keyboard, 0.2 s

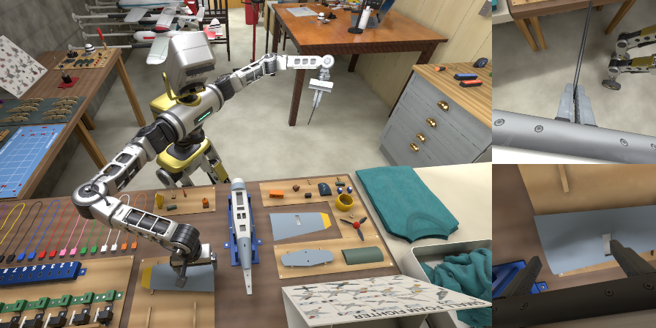R -160 798 289, 0 100 0, -99 0 -11, 108. L 356 675 1057, -21 84 -50, -92 0 38, 5. Base. Camera 851, 0 72 69, 100 0 0

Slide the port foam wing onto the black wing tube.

R> f18 L> x5
